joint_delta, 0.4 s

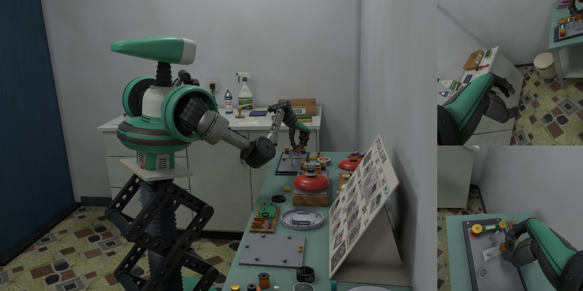R joints 56 15 -40 82 21 -81 37, 636 -71 67, -1 5 -100, 100 0 -1, 20, tips 15 29 124, 24 64 125, 6 65 125, -10 43 56, -22 42 51. L joints 15 49 23 127 57 -100 11, 431 365 192, 0 1 -100, -100 9 0, 30, tips 15 -24 125, 24 -69 126, 6 -69 125, -10 -41 66, -21 -39 59. Torso joints 238. Base. Camera -628 -1562 648, 48 83 -28, 86 -51 -7

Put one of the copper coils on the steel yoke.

R482499494487489529502485t501511497i499495499m500493497r500500500l500500500 Lt500500500i500500500m500500500r500500500l500500499 B500500500
